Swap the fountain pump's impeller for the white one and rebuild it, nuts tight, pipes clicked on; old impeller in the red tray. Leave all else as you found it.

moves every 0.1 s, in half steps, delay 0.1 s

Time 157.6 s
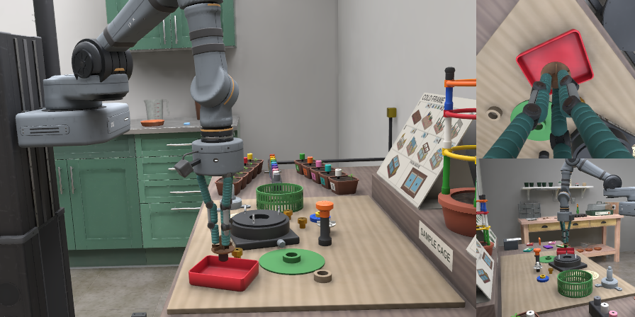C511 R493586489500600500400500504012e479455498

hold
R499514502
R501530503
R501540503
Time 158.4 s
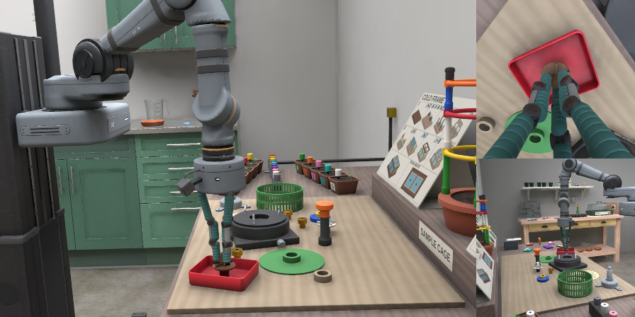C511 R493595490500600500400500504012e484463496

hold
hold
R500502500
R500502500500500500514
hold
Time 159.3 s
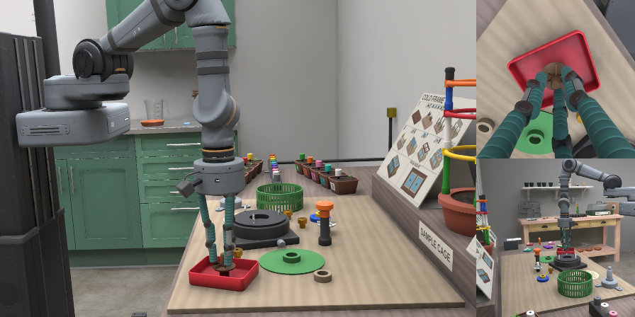C511 R493596490500600500400500504026e484464496

R503454503
R515440516
R531434532
R546436550
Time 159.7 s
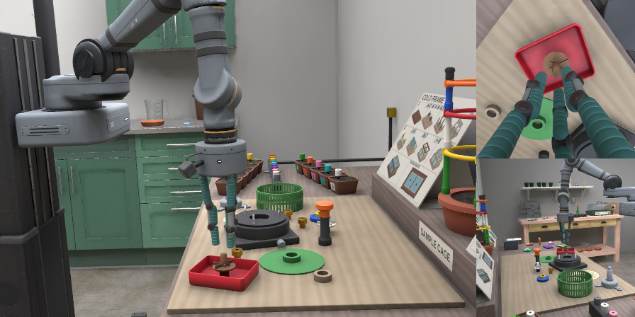C511 R495585492501600500400501504026e481456500

R559438566502500501503
R567446573
R571452574
R572458577
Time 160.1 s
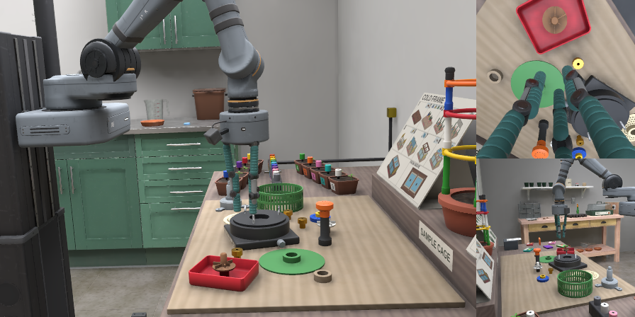C511 R508572506501600500400501504029e481447514

R574462577
R574466577500500500500
R574466577
R574470579
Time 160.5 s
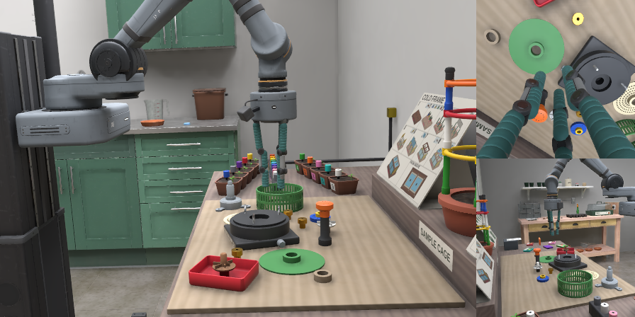C511 R524564522500600500400500504029e486445529

R574472579
R574474579
R574476577
R574478577
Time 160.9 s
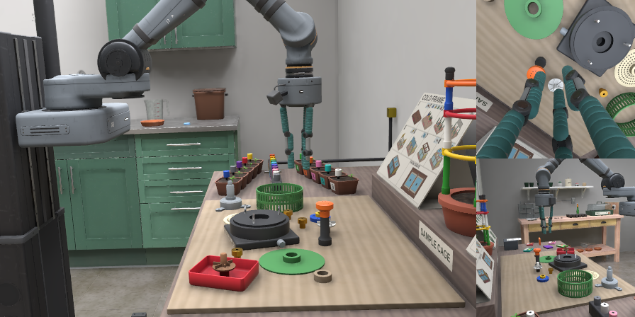C511 R540558540500600500400500504029e492448541

R571482574
R558490559
R541496540
R522498521
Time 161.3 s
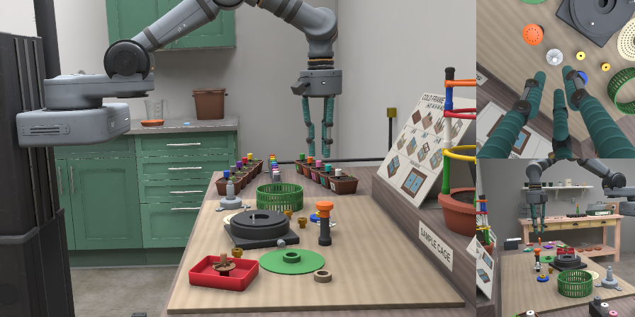C511 R554554554500600500400500504029e500456552

hold
hold
hold
hold
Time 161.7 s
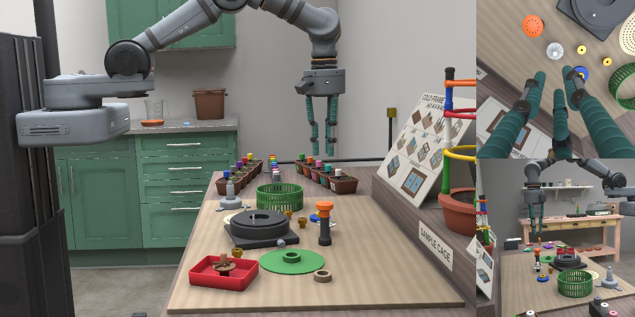C511 R556554556500600500400500504029e501458554

R500508500e501506503
R500520500e501520503
R500532500e500534500
R500542500e500542500
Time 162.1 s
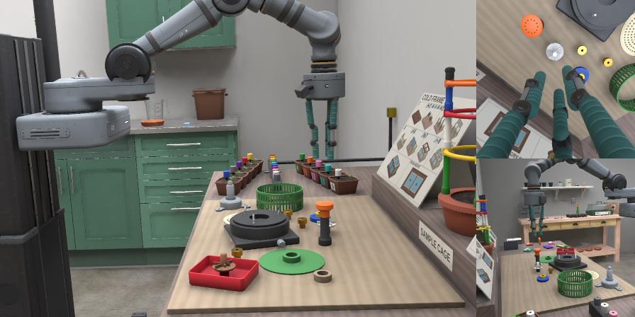C511 R556557556500600500400500504029e501460554

R500552500e502548501
R500554500e504550499
R500550500e503546499
R500544500e500542500
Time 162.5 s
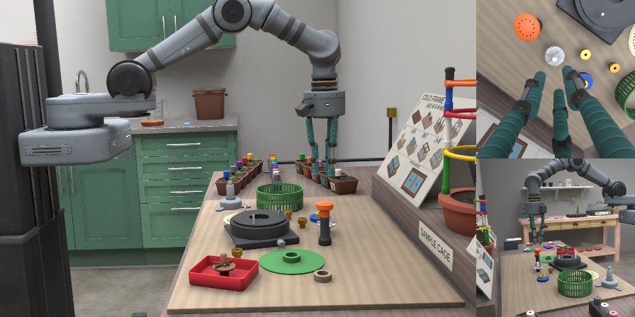C511 R556569556500600500400500504029e502470554

R500540500e500542500
R500540500e500542500
R500544500e500544500
R500542500e500544500
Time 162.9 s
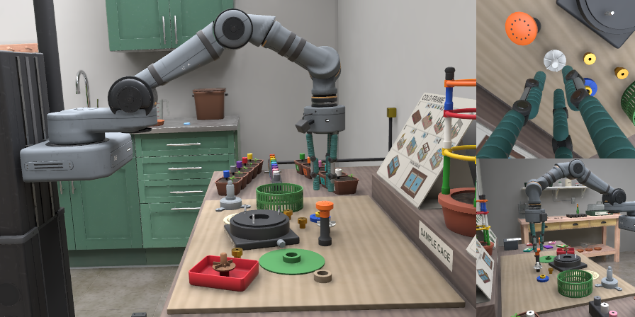C511 R556578556500600500400500504029e502480554

R500542500e500542500
R500542500e500542500
R500536500e500540500
R500522500e497530501
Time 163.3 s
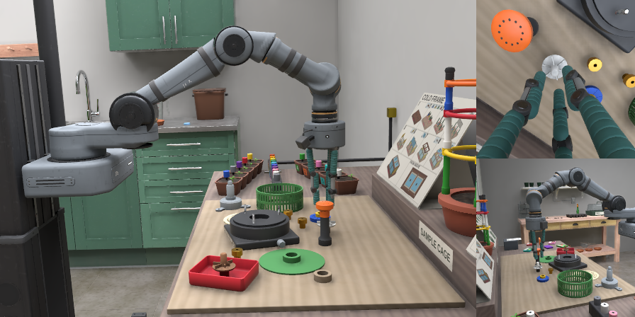C511 R556587556500600500400500504029e502489554

R500508500
hold
hold
hold
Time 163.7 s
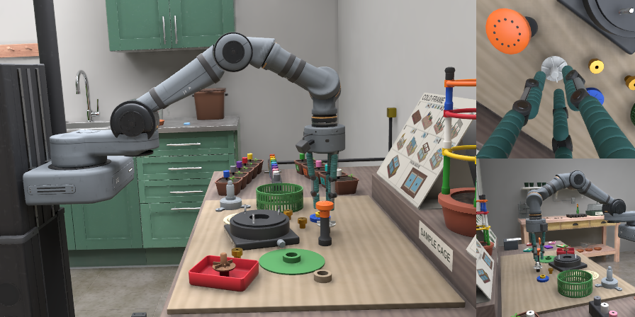C511 R556589556500600500400500504029e501493554

hold
R501516498
R501530496
R501534498
R500528500500500500479
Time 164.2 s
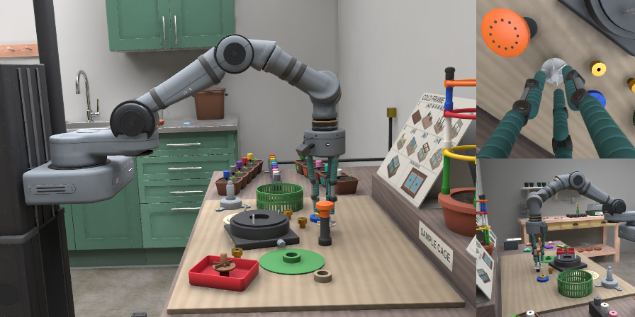C511 R556592555500600500400500504029e502495554

R500518500
R500508500
hold
R500500500
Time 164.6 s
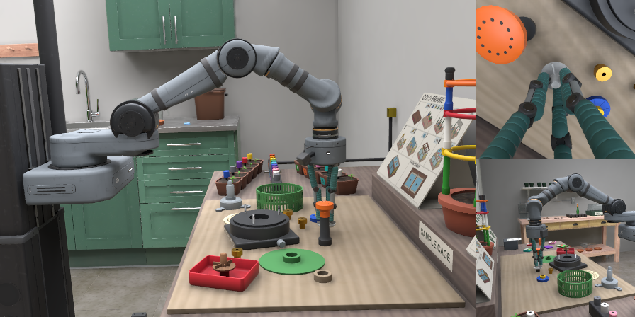C511 R556596555500600500400500504015e503496554

hold
hold
R500500500500500500495
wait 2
R499484497
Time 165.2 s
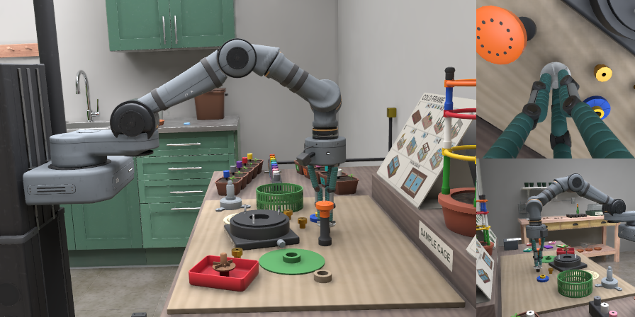C511 R556596555500600500400500504013e503496554

R494464494
R476450483
R456444474
R434446470
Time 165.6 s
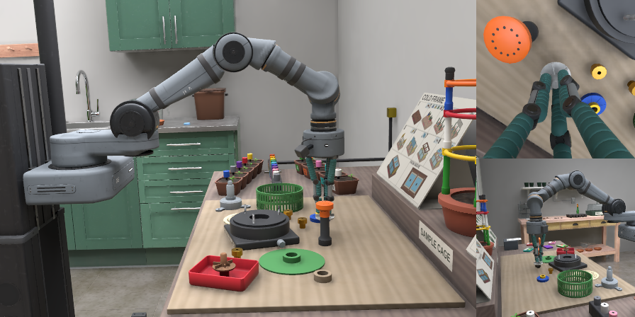C511 R554590554501600500400501504013e500491553

R416452472
R405462481
R397472491
R396484501
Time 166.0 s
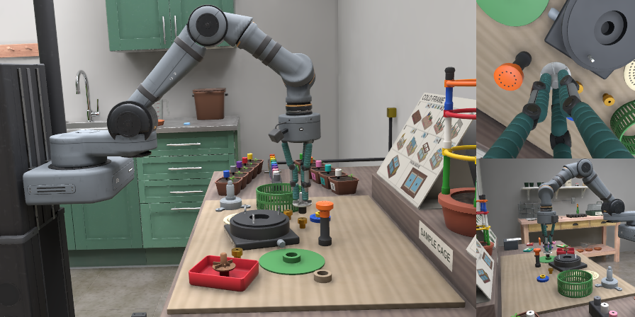C511 R537580548502600500400502504012e485476548

R400492511
R421504519
R446516521
R473526516
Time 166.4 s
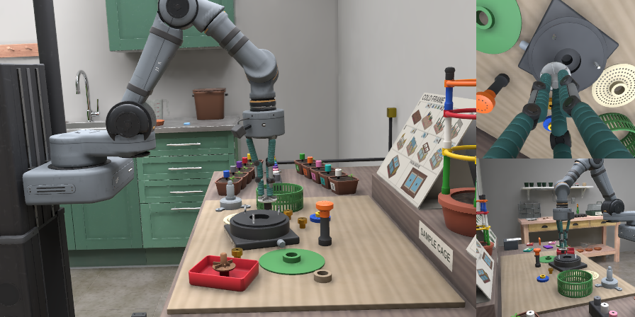C511 R517578550502600500400502504013e471466548

R491530507
R497520501
hold
hold
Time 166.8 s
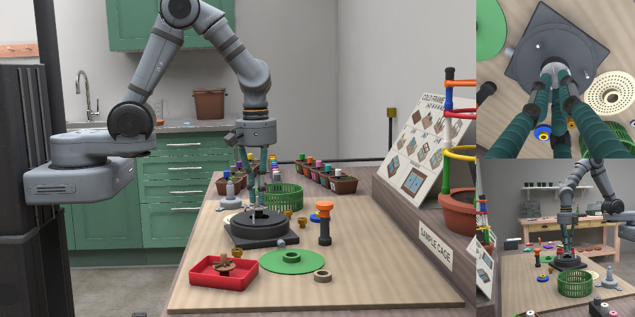C511 R513583552500600500400500504013e472467549

hold
hold
R502502501
R503504499
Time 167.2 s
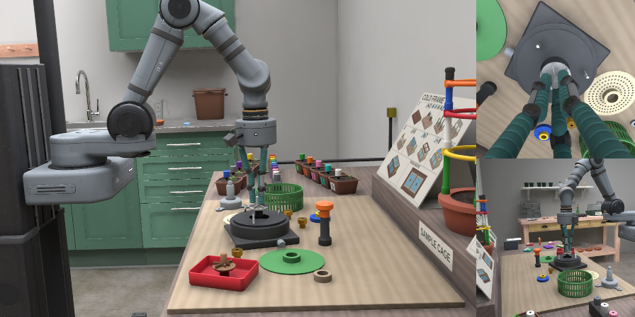C511 R513583552500600500400500504013e472467549

R501508498
R500510500
R500510500
R500510500
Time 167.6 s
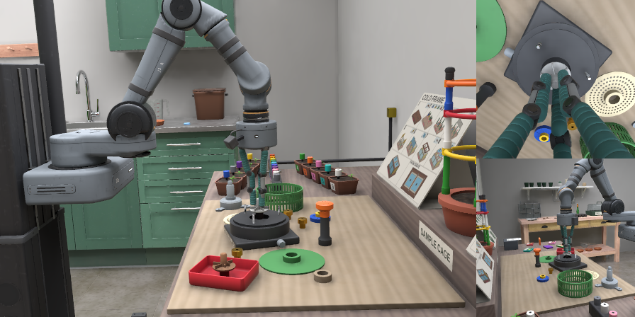C511 R513584552500600500400500504012e473468549

R500512500
R498512499
R500510500
R500510500
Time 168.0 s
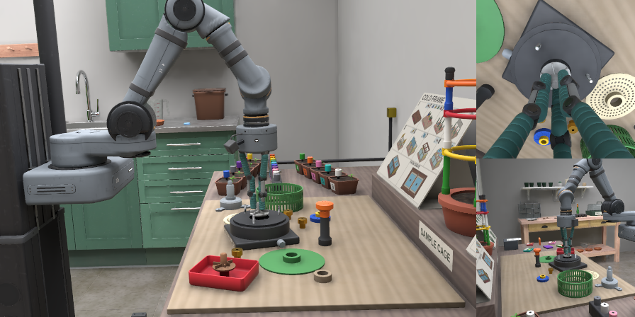C511 R513587552500600500400500504013e475469549

R500512500
R500512500
R500512500
R500512500
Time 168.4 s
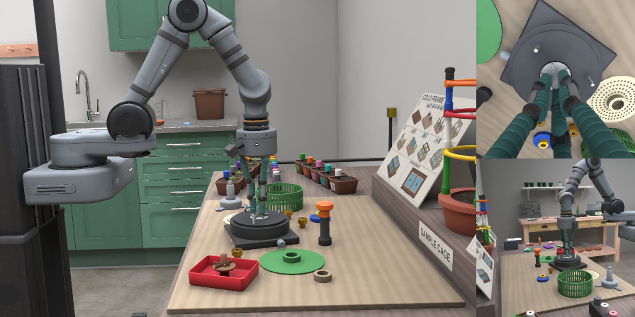C511 R513589552500600500400500504012e476470549

R500512500
R500510500
R500508500
hold
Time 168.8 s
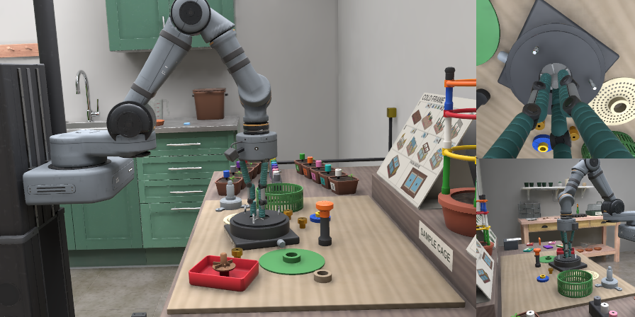C511 R513591552500600500400500504012e478470550

hold
R500502500
R500498500
R500496500
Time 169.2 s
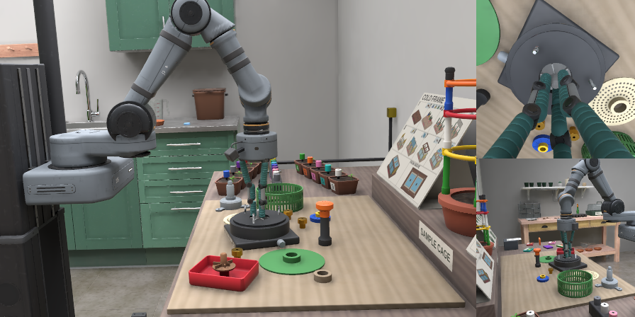C511 R513591552500600500400500504012e478471550

hold
hold
R500502500
R500506500
hold
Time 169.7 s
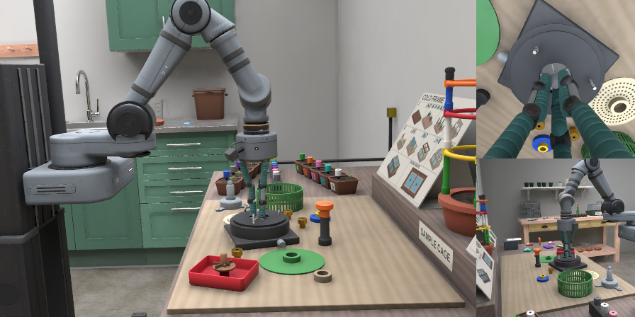C511 R513591552500600500400500504012e478471550

hold
R500504500
R500502500500500500514
hold
hold
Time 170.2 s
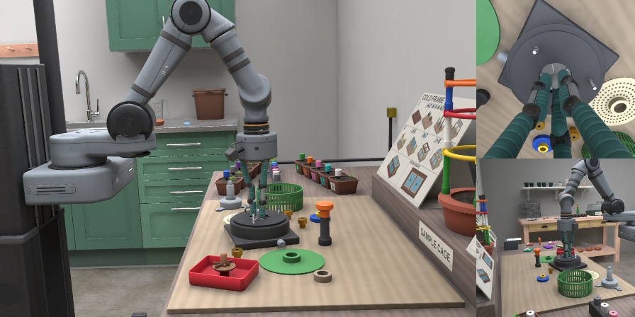C511 R513591552500600500400500504015e478471550

hold
R500500500
hold
R500496500
R500480500
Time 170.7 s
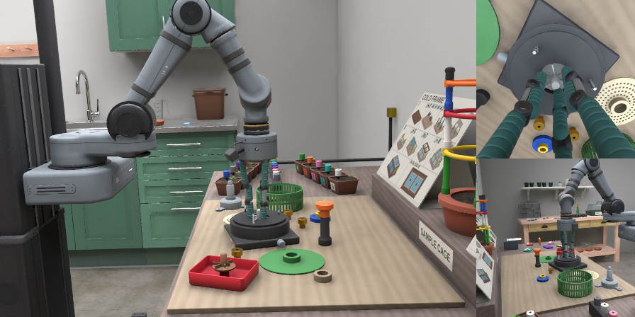C511 R513592552500600500400500504027e478471550

R502460501
R507452505
R515456512
R534470525
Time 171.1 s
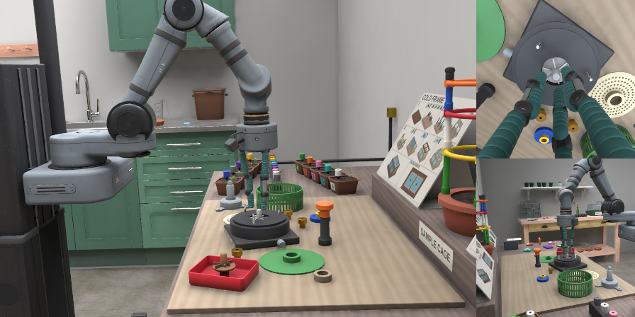C511 R514584552500600500400500504027e473468550

R550484539500500500540
R565502549500500500540
R575514557500500500540
R579524558
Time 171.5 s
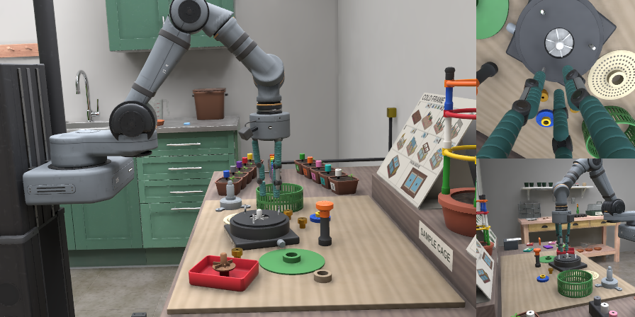C511 R524580560500600500400500504033e478470554

R579530558
R577534557
R575538557
R572544553
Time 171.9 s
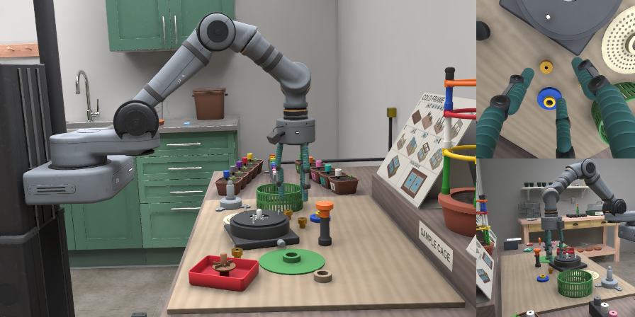C511 R541586572499600500400499504067e492482564

R567546550
R551542535
R531534522
R514518507
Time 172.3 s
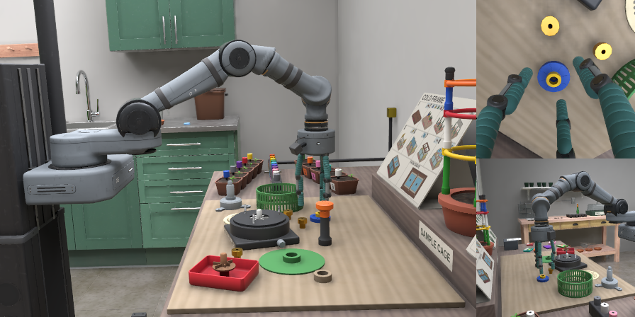C511 R555596583499600500400499504068e503498572

hold
hold
hold
R500514500
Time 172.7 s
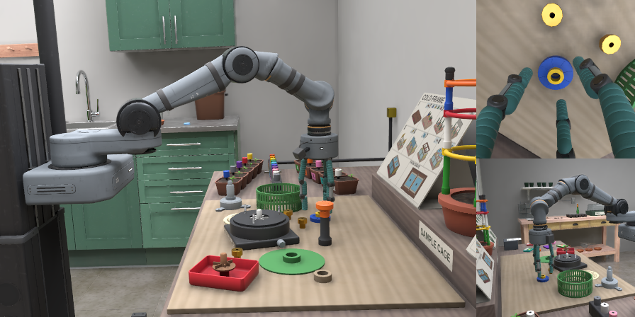C511 R556598584500600500400500504068e504500572

R502528501
R502532501
R500528500500500500482
R500516500
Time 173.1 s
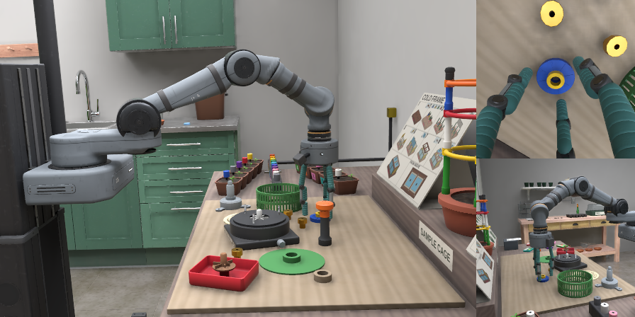C511 R557603584500600500400500504068e505503573

R500508500
hold
hold
R498484499
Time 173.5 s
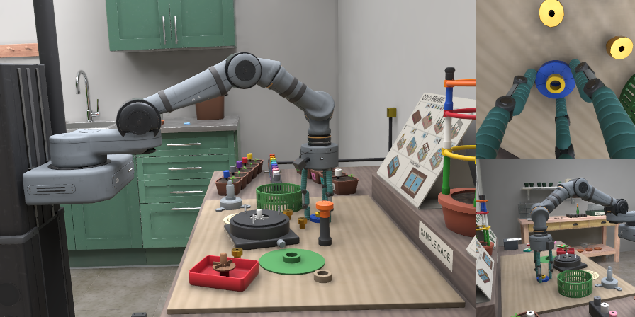C511 R557605584500600500400500504055e506504573

R495464496500500500494
R483448488
R468442476
R450440461
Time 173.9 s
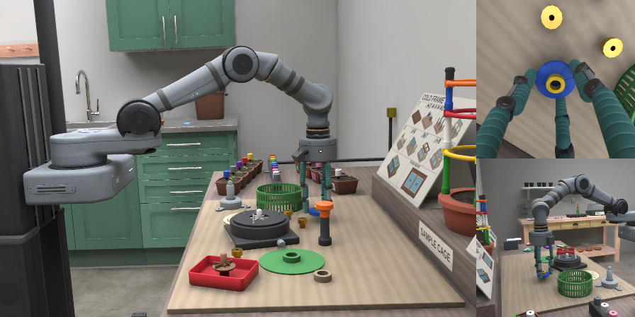C511 R555598583501600500400501504055e503498572

R437440452
R428446447
R422452445
R419460441
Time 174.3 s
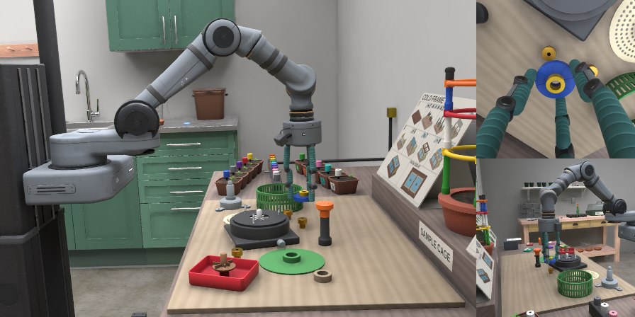C511 R542586573501600500400501504055e492482564

R418468439
R418478439
R421488442
R435504451
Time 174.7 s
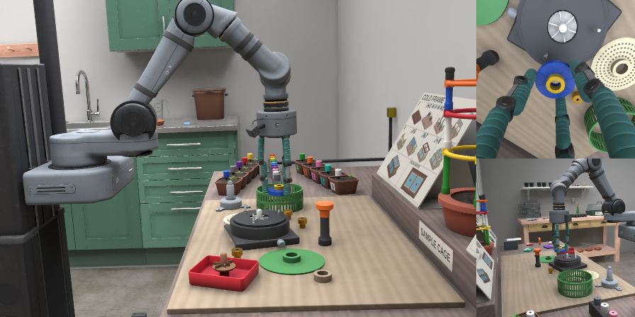C511 R525578560501600500400501504055e477470554

R451518464
R471526479
R488528492
R497518497
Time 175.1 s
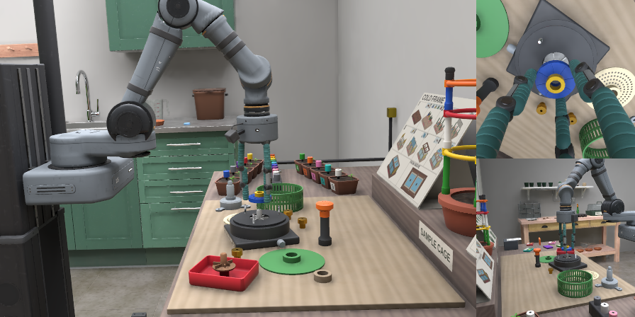C511 R514581552500600500400500504055e471467549

R500506500
R500500500
hold
hold
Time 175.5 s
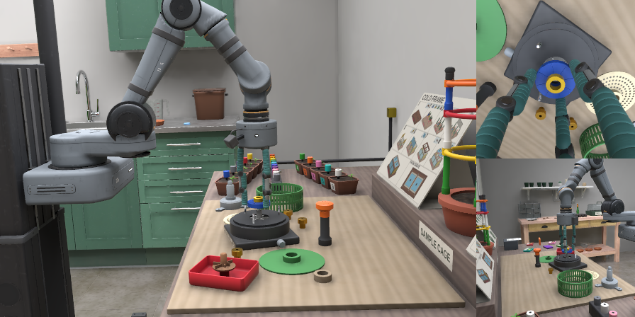C511 R513584552500600500400500504055e473468549

R500502500
R500504500
R500508500
R500510500
R500510500
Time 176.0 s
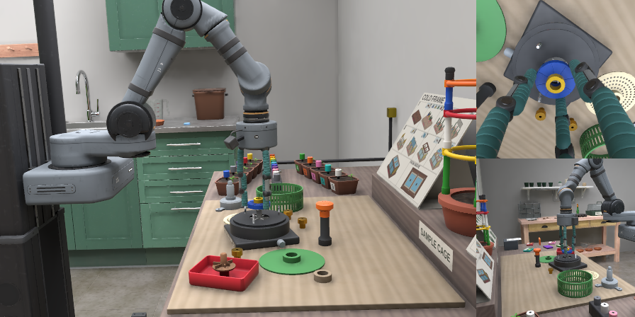C511 R513585552500600500400500504055e473468549

R500510500
R500512500
R500512500
R500510500
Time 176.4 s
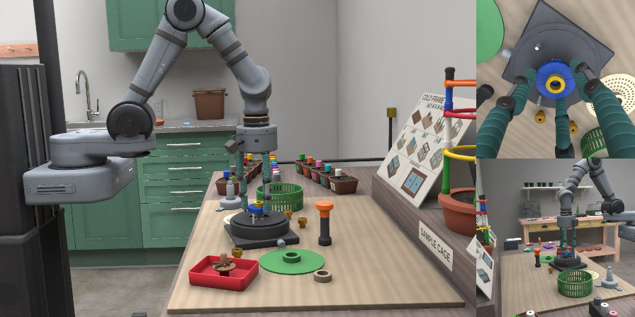C511 R513587552500600500400500504055e475469549

R500510500
R500512500
R500512500
R500510500
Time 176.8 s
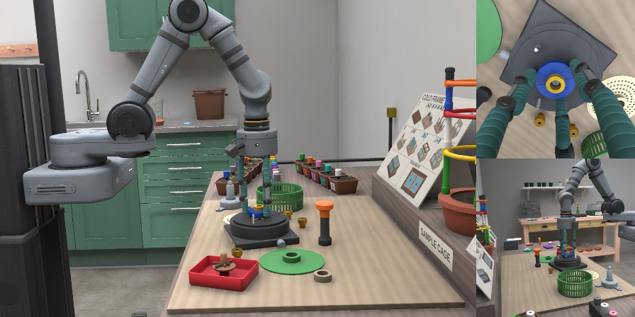C511 R513590552500600500400500504055e477470549

R500510500
hold
R500500500
hold
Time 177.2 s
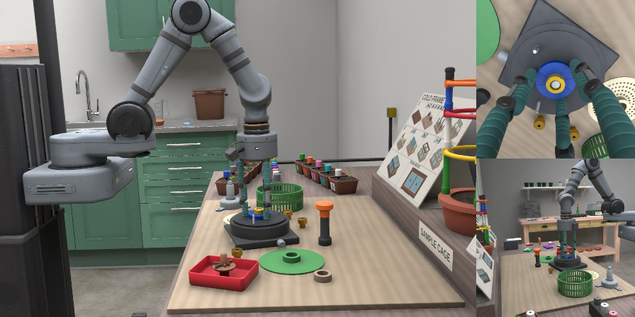C511 R513591552500600500400500504055e478471550

hold
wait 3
R500500500500500500511
hold
hold
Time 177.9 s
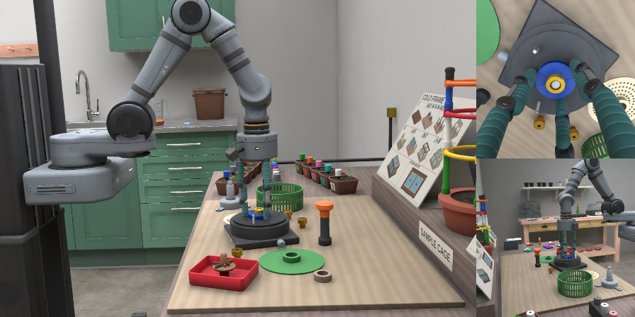C511 R513591552500600500400500504057e478471550

hold
hold
R500484500
R500462500500500500471
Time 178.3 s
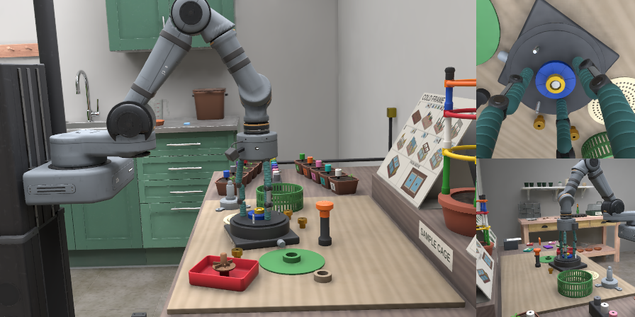C511 R513591552500600500400500504066e478471550

R497450508
R493452519500498500500
R489460543
R483468570500498500500
